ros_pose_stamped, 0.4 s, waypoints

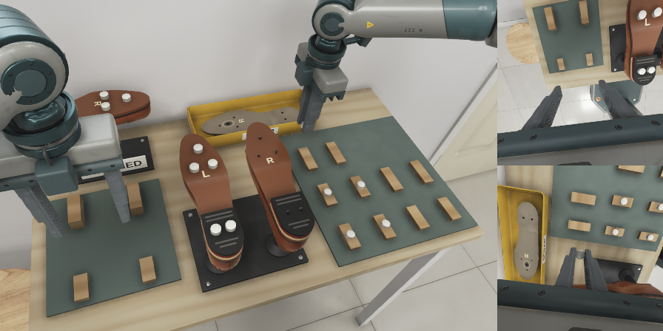R 637 19 162, 0 0 -100, -98 -18 0, 17. L 362 414 276, 0 0 -100, 17 -99 0, 77. Base. Camera 77 268 736, 61 -14 -78, -14 -99 7
right_pose: {position: {x: 0.6366, y: 0.0188, z: 0.1621}, orientation: {x: -0.768, y: 0.640, z: 0.001, w: 0.001}}
right_gripper: {position: 0.0169}
left_pose: {position: {x: 0.3623, y: 0.4141, z: 0.2762}, orientation: {x: 0.996, y: 0.085, z: -0.001, w: 0.001}}
left_gripper: {position: 0.0767}
base: {forward: 0.0000, left: 0.0000, turn_left: 0.000}

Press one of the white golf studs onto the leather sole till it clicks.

right_pose: {position: {x: 0.6032, y: 0.0990, z: 0.2136}, orientation: {x: -0.769, y: 0.639, z: 0.002, w: 0.001}}
right_gripper: {position: 0.0000}
left_pose: {position: {x: 0.3619, y: 0.4140, z: 0.2761}, orientation: {x: 0.996, y: 0.088, z: 0.000, w: 0.001}}
base: {forward: 0.0001, left: 0.0000, turn_left: 0.000}
